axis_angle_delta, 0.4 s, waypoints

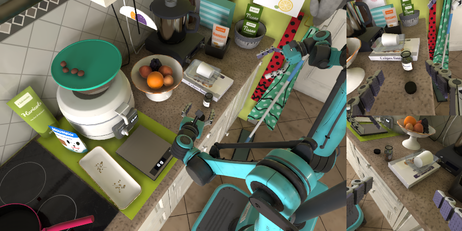R 366 -483 1046, 65 57 -49, 66 -75 1, 116. L 472 -138 1018, 23 -89 -39, -97 -25 0, 86. Camera 225 377 1848, 33 -43 -84, -81 -59 -2

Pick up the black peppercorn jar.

right position: 0.0 0.0 0.0; rotation: -0.03 -0.90 0.43 0.1
left position: 0.9 -4.5 -4.5; rotation: -0.35 -0.25 -0.90 1.8; gripper: 8.3
